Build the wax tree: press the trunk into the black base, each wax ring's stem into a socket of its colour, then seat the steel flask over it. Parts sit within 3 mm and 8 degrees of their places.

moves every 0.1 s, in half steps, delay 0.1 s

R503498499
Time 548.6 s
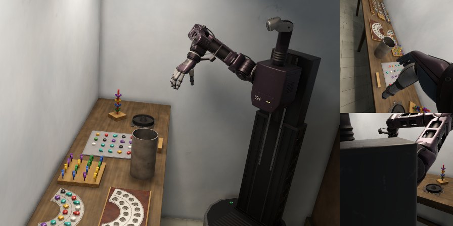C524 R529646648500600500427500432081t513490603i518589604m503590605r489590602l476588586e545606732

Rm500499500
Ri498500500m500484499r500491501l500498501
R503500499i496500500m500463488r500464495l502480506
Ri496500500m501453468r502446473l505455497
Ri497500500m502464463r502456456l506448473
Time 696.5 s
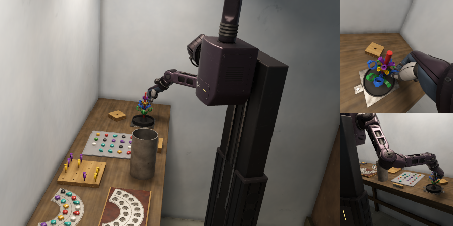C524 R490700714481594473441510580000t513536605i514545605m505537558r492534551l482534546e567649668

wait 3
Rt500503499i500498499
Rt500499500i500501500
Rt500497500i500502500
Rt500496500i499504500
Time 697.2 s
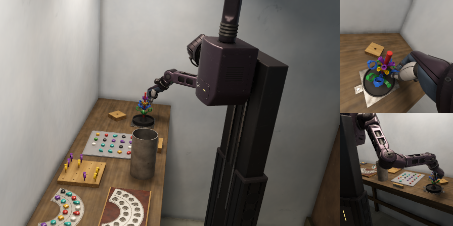C524 R490700714481594473441510580000t512535605i514545605m505537558r492534551l482534546e567649668

Rt500491500i499509500m500500501r500500501l500500501
Rt500493500i499510500m500500502r500500502
Ri499510500r500500503
R499498497i500501500m500500502r500500502l500500501
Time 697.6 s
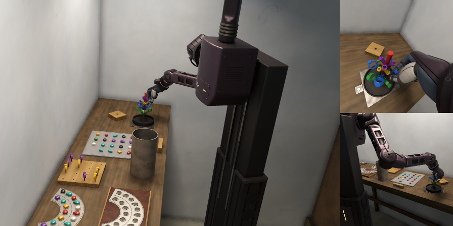C524 R490700714481594473441510580004t512528605i513552605m505537559r492534552l482534547e567649668

R503488502m500500502r500500502l500500501
R511470509l500500501
R511448518499498502500i500498500m500500502l500500501
R507432525497494501500r500499501
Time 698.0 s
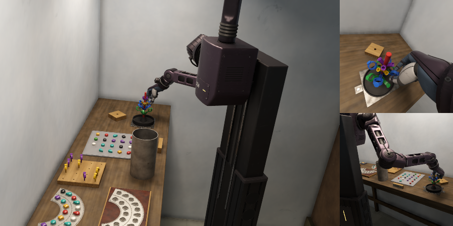C524 R490698714481594473441510580006t512526605i513554605m505537561r492534554l481534548e568648669

R482424524496486502500
R450424520493478505500r500500501l501499502
R422430509492470507500
R407436494492466507500l501500501
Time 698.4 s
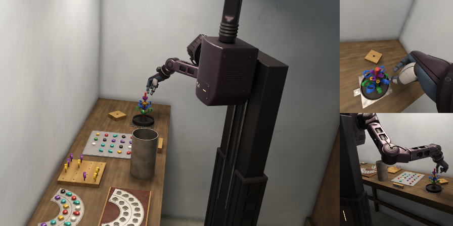C524 R486683719481593468432512573006t512526605i513553605m505537562r492534556l482533550e563639679

R406446467496464507500l501500500
R411460438502464505500
R425478409507466504500
R440496390512470502500
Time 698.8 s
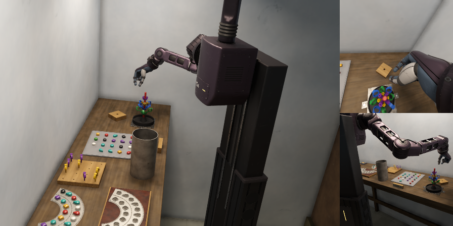C524 R469674712486592462417510555006t512526605i513553605m505537562r492534556l483533550e553636684

R454512382515474502500
R459520378515476502500
R463522378515476502500
R462522375516476500500
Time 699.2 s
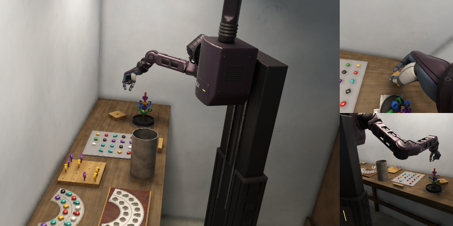C524 R461675694491595469409505542006t512526605i513553605m505537562r492534556l483533550e552638683

R464522376516478500500
R464522376515478502500
R464524376517478503500
R464522376517478503500
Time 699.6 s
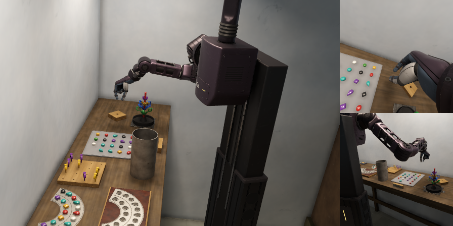C524 R453681668495598479404501526006t512526605i513553605m505537562r492534556l483533550e544644680

R464522376516478500500
R464522376516478500500
R464524376516478500500
R465524375515478502500
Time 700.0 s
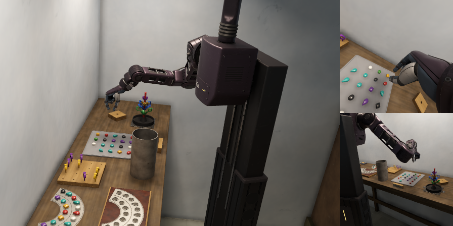C524 R446685646497599490401498512006t512526605i513553605m505537562r492534556l483533550e530650674

R465524375515478502500
R466524377516478500500
R467524376516476500500
R467522376516476500500
